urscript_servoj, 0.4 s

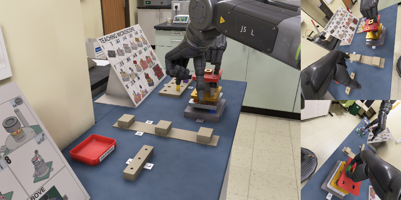R joints 107 34 -93 106 116 -57 -25, 396 -2 169, 0 0 -100, -5 100 0, 7, tips 15 31 124, 16 63 125, 7 45 65, -10 41 58, -22 41 52. L joints 132 77 -112 114 109 -64 -9, 420 294 202, 0 -1 -100, -71 71 0, 66, tips 15 8 124, 15 -103 125, 6 -43 75, -10 -40 66, -21 -39 60. Torso joints 260. Base. Camera 265 906 439, 36 -85 -40, -92 -38 -2
servoj([1.8726, 0.5907, -1.6157, 1.8563, 2.0331, -0.9986, -0.4293]) # right
rq_move(236) # right
set_thumb([0.015, 0.031, 0.124]) # right
set_index([0.016, 0.063, 0.125]) # right
set_middle([0.007, 0.045, 0.065]) # right
set_ring([-0.010, 0.041, 0.058]) # right
set_little([-0.022, 0.041, 0.052]) # right
servoj([2.3025, 1.3457, -1.9561, 1.9889, 1.9098, -1.1113, -0.1620]) # left
rq_move(79) # left
set_thumb([0.015, 0.008, 0.124]) # left
set_index([0.015, -0.103, 0.125]) # left
set_middle([0.006, -0.043, 0.075]) # left
set_ring([-0.010, -0.040, 0.066]) # left
set_little([-0.021, -0.039, 0.060]) # left
set_torso([0.260])
set_base([0.000, 0.000, 0.0000])

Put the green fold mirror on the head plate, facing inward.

servoj([1.8701, 0.5905, -1.6122, 1.8532, 2.0381, -1.0040, -0.4404]) # right
rq_move(223) # right
set_thumb([0.015, 0.028, 0.125]) # right
set_index([0.015, 0.066, 0.125]) # right
set_ring([-0.011, 0.042, 0.058]) # right
set_little([-0.021, 0.040, 0.053]) # right
servoj([2.2706, 1.1347, -1.9944, 1.9748, 1.8917, -0.9662, 0.0091]) # left
rq_move(153) # left
set_thumb([0.015, -0.013, 0.125]) # left
set_index([0.015, -0.083, 0.126]) # left
set_base([0.000, 0.000, -0.0002])
